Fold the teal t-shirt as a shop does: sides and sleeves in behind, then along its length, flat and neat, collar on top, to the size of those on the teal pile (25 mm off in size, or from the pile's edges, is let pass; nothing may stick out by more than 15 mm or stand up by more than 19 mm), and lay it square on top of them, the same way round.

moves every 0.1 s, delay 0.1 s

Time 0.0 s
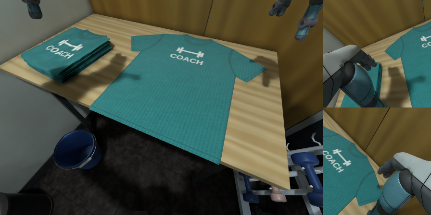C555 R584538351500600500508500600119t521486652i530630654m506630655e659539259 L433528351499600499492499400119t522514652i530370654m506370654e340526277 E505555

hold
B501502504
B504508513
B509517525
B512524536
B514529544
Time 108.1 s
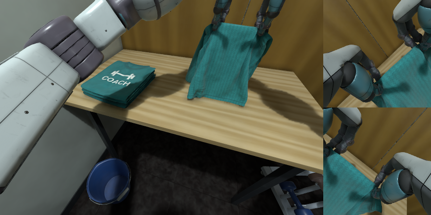C544 R590528388504599509519490598000t524554653i530578653m506565656e644547291 L552530403504600509443509418000t522454652i530431654m506438654e445528328 E497544

R499473500502500499500 L499473499503500499500
R499474500503500499500 L499474500503500499500e498484498
R499476501503500499500e497487505 L499475501503500499500
R498477501503500499500 L498476500503500499500
R498478500503500499500 L499478500502500499500
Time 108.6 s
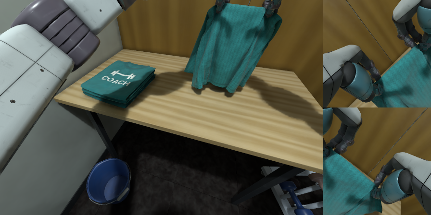C544 R590514388506599514518485597000t524554653i530578653m506565656e642541295 L552515404505599514443515419000t522454652i530431654m506438654e445520327 E497544

R498479501502500499500 L498479501502500499500
R497480502503500498500 L497481501503500498500
R495483502503500498500 L495482502504500498500
R493484503503500499500 L493484503503500499500
R492486504503500499500 L493485504503500499500
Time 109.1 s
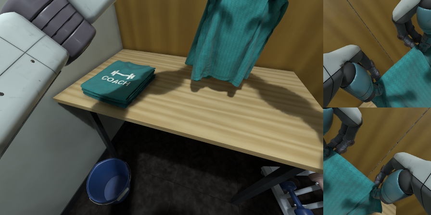C544 R588504389508598519518480596000t524554653i530578653m506565656e638536298 L550505405508598519443520420000t522454652i530431654m506437654e444516327 E497544

R492488504503500498500 L493488504503500499500
R493489504503500498500 L492489504503500499500
R493490504503500499500 L493490503502500499500
R494493503 L494492503502500499500
R497496501501500500500
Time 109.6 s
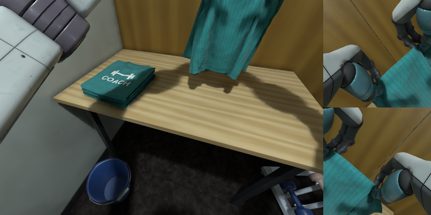C544 R584498391510597523517475595000t524554653i530578653m506565656e635533302 L546499407509597524444525421000t522454652i530431654m506437654e442515326 E497544

hold
hold
hold
hold
hold
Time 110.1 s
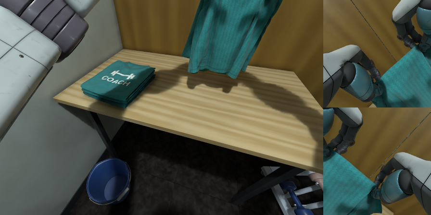C544 R583498391510597524518475595000t524554653i530578653m506565656e635533302 L546499407510597524444525421000t522454652i530431654m506437654e442515326 E497544

hold
hold
L500499500
hold
hold
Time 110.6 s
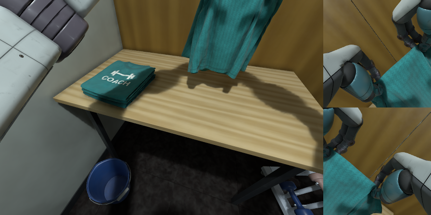C544 R584498391510597524518475595000t524554653i530578653m506565656e635533302 L546499407510597524444525421000t522454652i530431654m506437654e442514326 E497544

hold
hold
hold
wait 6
R501500504 L501501504
R502501508501500500500 L502501508501500499500
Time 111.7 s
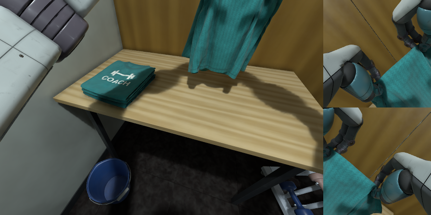C544 R584498392510597524517475595000t524554653i530578653m506565656e635533302 L546499408510597524444525421000t522454652i530431654m506437654e442514327 E497544

R503502511502500499500 L502502510502500499500
R503503512502500499500 L502503511502500499500
R502503512502499499500 L503503513502500499500e503499500
R503503513503499499500 L503503514502499499500
R503503515503500499500 L503503514503499498500
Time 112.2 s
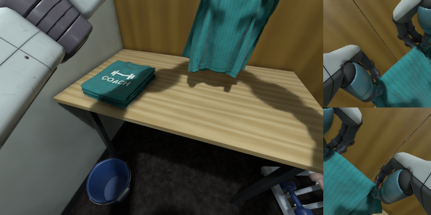C544 R585499399512595527516471594000t524554653i530578653m506565656e634535302 L548501415511596527445529422000t522454652i530431654m506437654e444515327 E497544

R504505516503500499500 L504504515503500498500
R503505517503500499500e501502499 L504504517503500499500
R504505517503500499500 L504504518503500499500
R505504517504500499500 L504505518504500498500
R505505519504499499500 L504505519504500498500
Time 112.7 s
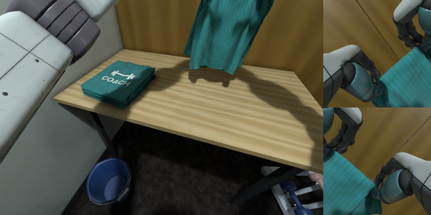C544 R588502408513594532516466593000t524555653i530578653m506565656e633536303 L550503424514594532445534424000t522454652i530431654m506437654e448517327 E497544

R505506520504499499500 L504506520504499498500
R505507521504500498500 L505506520504499498500
R505507522504500498500 L506507522504500498500e506497499
R505507523504500499500 L507507523504500498500e507488499
R507508525504500499500e498503502 L507507526504500498500e510486497
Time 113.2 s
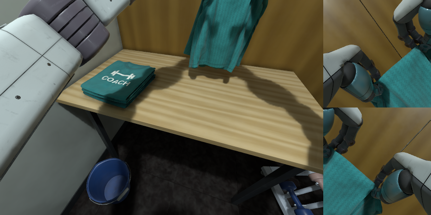C544 R591505421516591538515460590000t524555653i530578653m506565656e631539305 L553507436516591538447541426000t522454652i530431654m506437654e453516327 E497544

R508508528504500498500e496503503 L508507528504500498500e516485496
R509508530505500498500e496502503 L508508530504499498500e520485495
R508509530505500498500e493506505 L509509529505499498500e525489494
R508510526505500498500 L507510527505500498500e523494495
R506512522505500498500 L506512522505500498500e520498498
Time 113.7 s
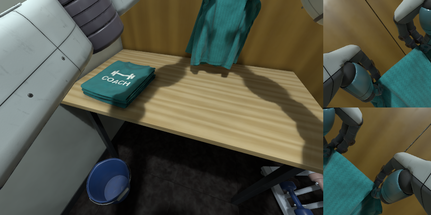C544 R595510436519588545513453587000t524555653i530578653m506565656e628541307 L557512452519587545448548429000t522454652i530431654m506437654e465510324 E497544

R503515514505500499500 L503514514504500498500e505502499
R500518505504500499500 L501517505504500499500e489505503
R498522496 L497523496
R496527490 L495527490
R494525485499500500500 L493525485499500500500
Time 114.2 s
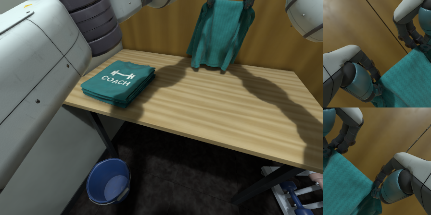C544 R595521438520585549512448585000t524555653i530578653m506565656e631548304 L557522454520585549449552431000t522454652i530431654m506437654e458513326 E497544

R492522481498500501500 L492522480497500500500
R491519478498500501500 L491519477
R490519476498499501500e512507487 L490518476498501501500
R490519476498500501500e512506486 L490519476497501501500
R491520477498500501500 L490520477
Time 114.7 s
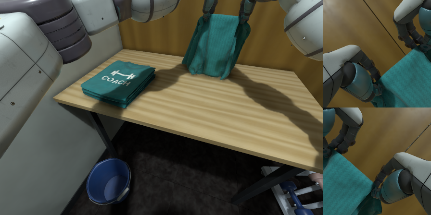C544 R590532427519586547513450586000t524555653i530578653m506565656e637555297 L552534442519586547449549430000t522454652i530431654m506437654e440517327 E497544

R491520478498500501500 L491521477498500501500
R491521478497500501500 L491521478498500501500
R491521477 L491520478498500501500
R491520477498500501500 L490520478498500501500
R491520478498500501500 L491520477498500501500
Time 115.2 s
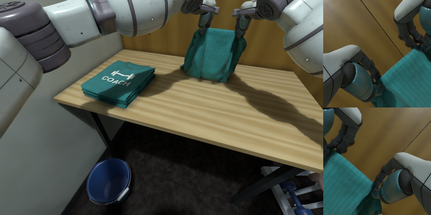C544 R585544414518588545513453587000t524555653i530578653m506565656e642560290 L547545430518588545449547428000t522454652i530431654m506437654e426523326 E497544

R491520478498500501500e509504488 L491521478
R491521478498500500500e509503488 L491521479497500501500e481507497
R491521479498500500500 L491520479e482505496
R492521479498500501500 L491520479498501501500
R491520479498500501500 L491521478498501501500
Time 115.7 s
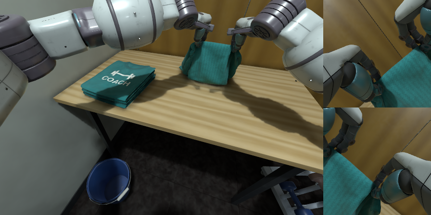C544 R580555402517589542514455588000t524555653i530578653m506565656e647563283 L542557418517589542448544427000t522454652i530431654m506437654e415528324 E497544

R491521479498500501500 L492522479498500501500
R492520479498500501500 L492520480498500501500
R492519479498500501500 L492520480e486507496
R491519480498500501500 L492519479498500500500
R492518480498500500500 L491519480498500501500
